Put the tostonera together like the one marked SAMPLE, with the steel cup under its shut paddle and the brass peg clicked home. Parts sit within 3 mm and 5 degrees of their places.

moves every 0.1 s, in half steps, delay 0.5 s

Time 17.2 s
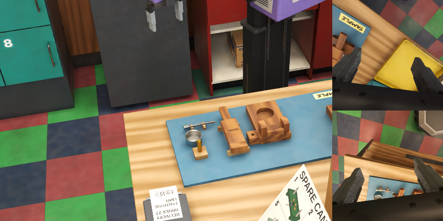C539 R479741654500600500584500554094e560673673 L645741641500600500584500554094e667684723

hold
B505500504
B518500515
B534501528
R510500488 L512506490 B545502537
B549502539
B543501533
B530501522
B512500510
R486498516 L484490514
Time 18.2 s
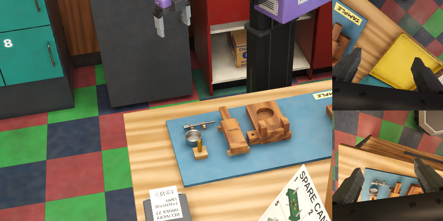C539 R489741641501600499581500558094e567673665 L656740637501600499581500558094e672684720

hold
hold
hold
hold
R502500500
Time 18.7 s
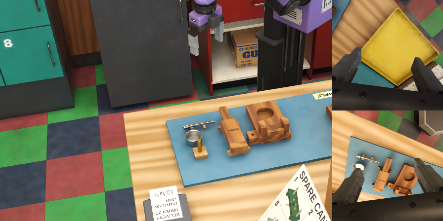C539 R510741617499600501576500565094e587673647 L677742628499600500576500565094e686684712

hold
hold
hold
hold
R500508490500502500500
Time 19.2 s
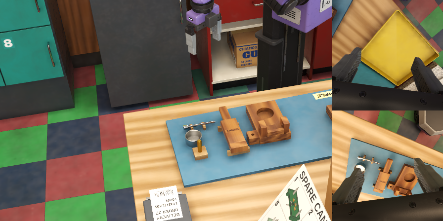C539 R509741618500600500576500565094e586673648 L676741629500600500576500565094e685684712

R495516482500506500500
R487532464500512500500
R482546447500518500500
R478562429500524500500
R476572417500528500500e462538435
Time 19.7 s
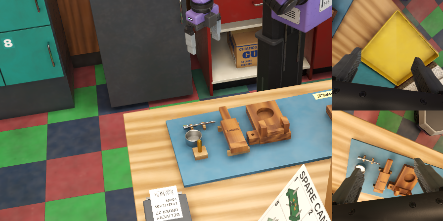C539 R509741618500600500576500565094e586673648 L676741629500600500576500565094e685684712

R475578409500530500500e458546431
R473580407500532502480e454554433
R471582405498532502500e452558437
R471582405498532502500
R473580405498532500500
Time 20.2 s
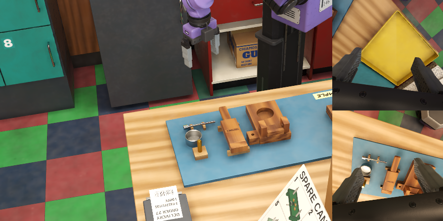C539 R506750608500600500583500556094e582676642 L675741629500600500576500565094e685684713

R475578409498532500500
R476572419498528500500
R480564433498524502500
R487552456
R493538476
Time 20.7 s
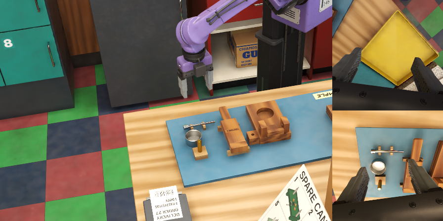C539 R500767589500600501593500536074e572687628 L675741629500600500576500565094e685684713

R496522490
hold
R500502500
hold
hold
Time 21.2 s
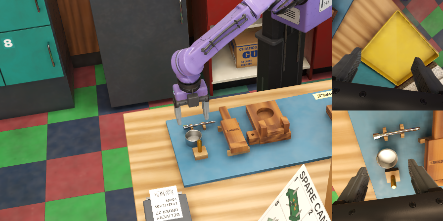C539 R496781574500600501598500519074e562699620 L675741629500600500576500565094e685684713

R502510500
R502522500e500512492
R502540500e498520488
R502552500500502498500e496526486
R502556500
R500552502
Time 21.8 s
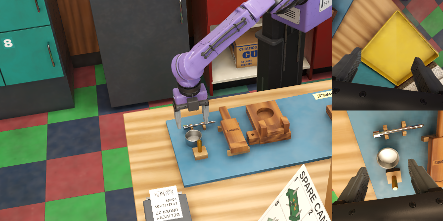C539 R496783574500600500598500519074e561701619 L675741629500600500576500565094e685684712

R502542500
R500532502
hold
R500508500
hold
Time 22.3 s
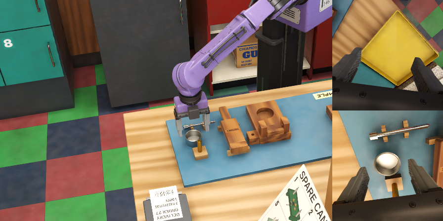C539 R496792573500600500598500518074e561705617 L675741629500600500576500565094e685684712

hold
hold
R500500502500500500460
R500500502500500500460
R500500502500500500460
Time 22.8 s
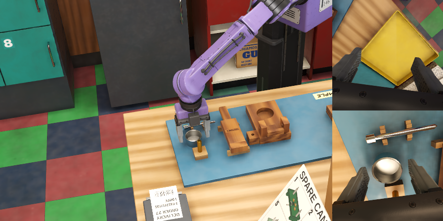C539 R496797574500600500598500518074e560707616 L675741629500600500576500565094e685684712

R500500500500500500460
R500500500500500500490
R500500500500500502490
R500500500500500502490
hold
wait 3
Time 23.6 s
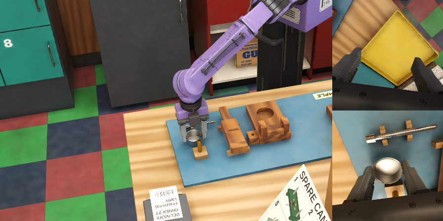C539 R496797574501600500598499518053e560708616 L675741629500600500576500565094e685684712

R500488500
R502472500
R508448502
R520434509
R549434517
R581448530e579446520
R605468537e597448523
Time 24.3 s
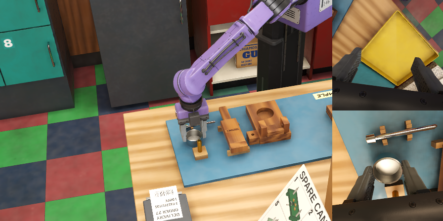C539 R496797574500600500598500518053e560707616 L675741629500600500576500565094e685684712

R617486542e603454527
R621496544e601460533
R623500544e599466539
R623500544e597470543
R623500544e595474549
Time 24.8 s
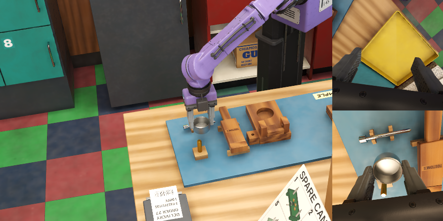C539 R505785577499600500598501518053e568699619 L675741629500600500576500565094e685684712

R623502544502498498500e590476555
R621504544e586482559
R607506539e574488554
R589510533
R559518522
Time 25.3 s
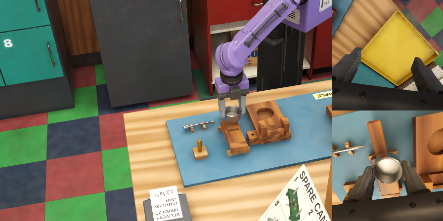C539 R530784585499600500598501518053e590690626 L675741629500600500576500565094e685684712

R534524511
R514520504
hold
hold
R500500502
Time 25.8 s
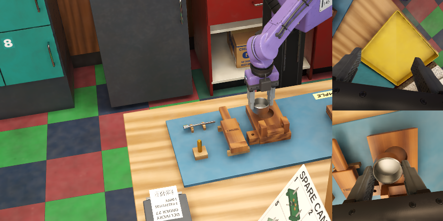C539 R552785593500600500598500519053e607686637 L676741629500600500576500565094e685684712

hold
hold
R500502500
R500506502
R500510502
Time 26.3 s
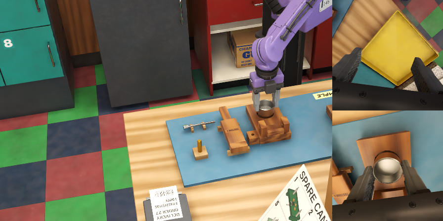C539 R555788594500600500598500519053e609687638 L675741629500600500576500565094e685684712

R500512502
R500514500
R500514500
R500514500
R500514500
R500516502
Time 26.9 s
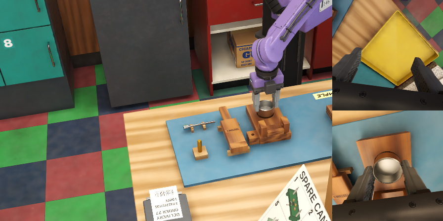C539 R555789594500600500598500519053e609687638 L675741629500600500576500565094e685684712

R500496504
hold
hold
hold
hold
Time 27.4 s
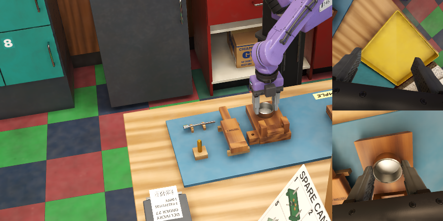C539 R555792594500600500598500519052e608688636 L675741629500600500576500565094e685684712

hold
R502498502498500500500
R502496502496500500500
R500496502488500498500
R500496502482500497500
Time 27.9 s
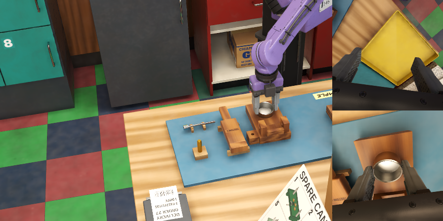C539 R555791594500600500598500519052e608687637 L675741629500600500576500565094e685684712

R500498502476500495500
R500498502478500495500
R500502502482500497500
R500506502
R502510500
R500500500502500500500
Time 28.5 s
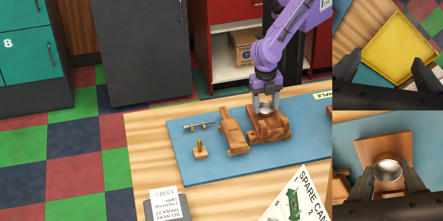C539 R555791594501600495598500519052e607685639 L675741629500600500576500565094e685684712

R502500500502500498500
R500498500
hold
hold
hold
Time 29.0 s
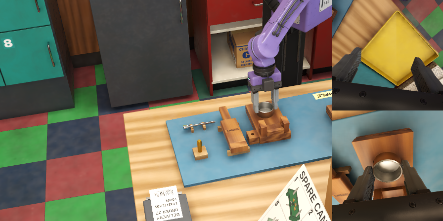C539 R555791594502599483598501519052e604682642 L675741629500600500576500565094e685684712

R500498500498500500500
R500498500496500500500
R500496502494500500500
R500498502494500500500
R500502502494500500500
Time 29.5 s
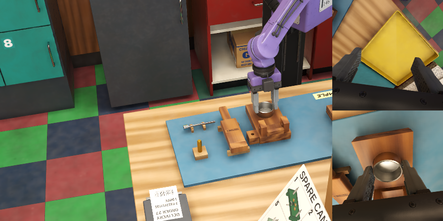C539 R555791594503599484598500519052e604682641 L675741629500600500576500565094e685684712

R500508500
R500512500
R500500500
hold
hold
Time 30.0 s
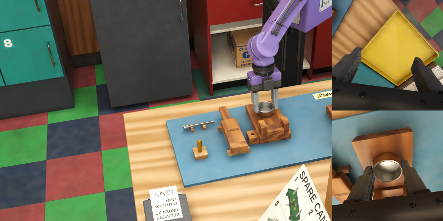C539 R555791594503598481598500519052e603681642 L675741629500600500576500565094e685684712

hold
hold
hold
hold
hold
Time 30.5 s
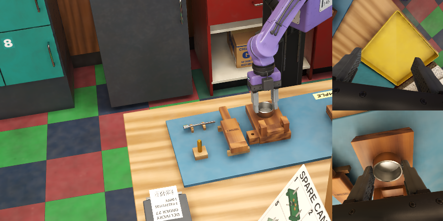C539 R555791594503598480598500519052e602680643 L675741629500600500576500565094e685684712

R500498500
R500500500
R500502498498500500500
R502506500496500498500
R502510500
R500512502
R500512502498500500500
R500508500
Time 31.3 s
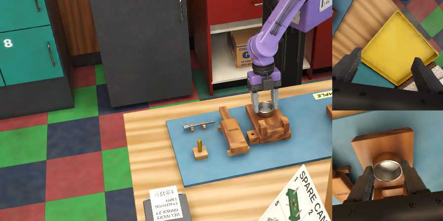C539 R555791594504598480598500519052e602680643 L675741629500600500576500565094e685684712

R500504500498500500500
hold
hold
hold
R500500500500500500520
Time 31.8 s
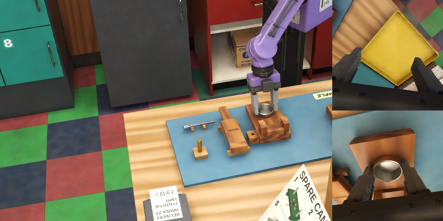C539 R555793594504597478598500519052e600680642 L675741629500600500576500565094e685684712

hold
hold
hold
hold
hold
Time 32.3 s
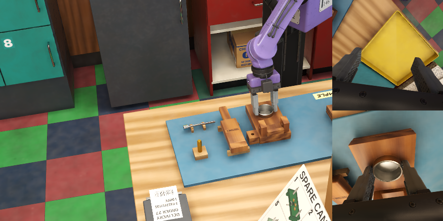C539 R555794594504597477598500519053e599680642 L675741629500600500576500565094e685684712

R502488502
R498474500
R486458494504500500500
R466452483508500502500
R439462466514500502500e493520464
R413480453520500503500e470536433
R398492443524500505500
R394498441526500505500
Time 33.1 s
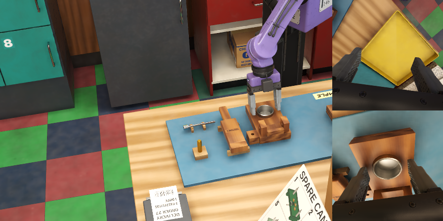C539 R555792594504597477598500519072e600679643 L675741629500600500576500565094e685684712

R402500447522502505500
R417504457518502505500
R445510472512500504500
R468518485e481530471
R488516494502500502500e494518484
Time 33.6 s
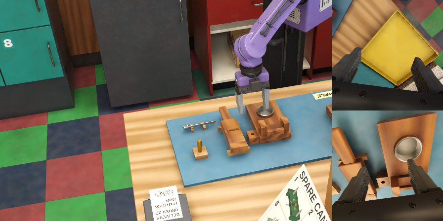C539 R542785587503599487598499519072e596683635 L676741629500600500576500565094e685684713

hold
hold
hold
R500510500
R500522498
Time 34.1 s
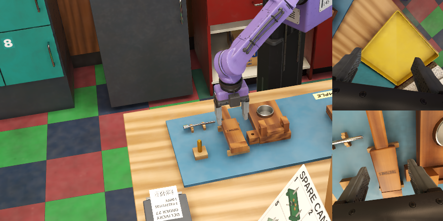C539 R526787579501600500598499519072e585692623 L675741629500600500576500565094e685684713

R500534498
R500540498
R500538500
R500532500
R500520500
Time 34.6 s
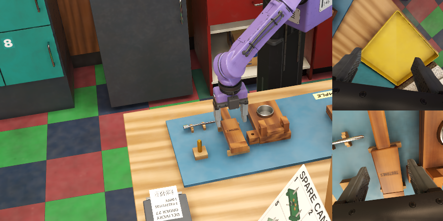C539 R526788578500600500598500518072e585693622 L675741629500600500576500565094e685684712

hold
hold
hold
R500500502498500500460
R500500502498500500460
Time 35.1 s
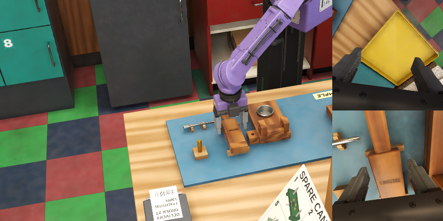C539 R526796578500600500598500518072e583696620 L675741629500600500576500565094e685684712

R500498500500500500460
R500498500500500500490
R500498500500500500490
R500498500500500500490
hold
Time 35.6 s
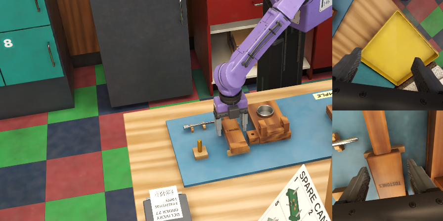C539 R526797578500600500598500518055e583697620 L675741629500600500576500565094e685684712

hold
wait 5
R502498502
hold
hold
hold
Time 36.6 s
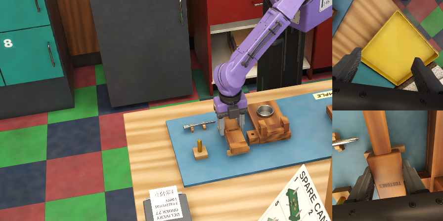C539 R526797578500600500598500518051e583697620 L675741629500600500576500565094e685684712

R500484500
R500466502e512488510
R506440504e521476521
R516420510e531466531
R545420525e553456546
R577436544e574454558
R602460559500502500500e590460569
R614480565e594468573
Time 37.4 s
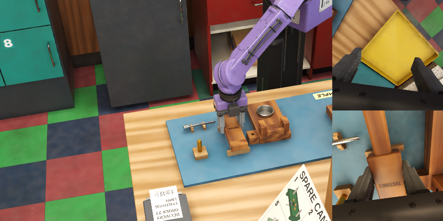C539 R526794578500600500598500518051e584696620 L675741629500600500576500565094e685684712

R608492563502502500500
R594500555
R567512540
R539520523
R518518513
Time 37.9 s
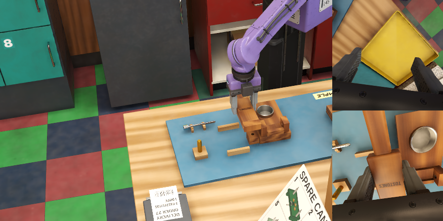C539 R539781585500600499598500518051e596687630 L675741629500600500576500565094e685684712

R506510504
hold
hold
hold
R500502500
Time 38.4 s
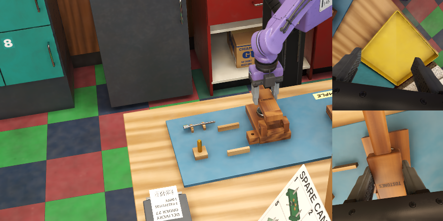C539 R554782594500600500599500517051e609684641 L676741629500600500576500565094e685684712

R500506498500502500500
R500512498
R500514498
R500514500
R500512500
